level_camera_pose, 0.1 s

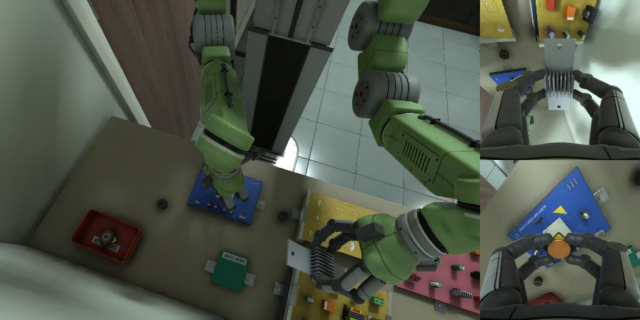R -6 601 193, 0 100 0, 57 0 -82, 16, tips 19 -17 130, 18 15 131, -18 16 131, -18 -18 131. L 171 454 12, -49 85 -20, -20 -34 -92, 38, tips 18 26 146, 18 -28 146, -18 -28 146, -18 26 146. Base. Camera 658, 5 91 42, 100 -5 0
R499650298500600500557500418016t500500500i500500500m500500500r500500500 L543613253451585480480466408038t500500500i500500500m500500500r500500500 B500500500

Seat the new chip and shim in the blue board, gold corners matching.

R499654300500600501548500412001t500510494i500484490m500483490r500519489 L543613253451585480480466408023t500474490i500536486m500536484r500467487
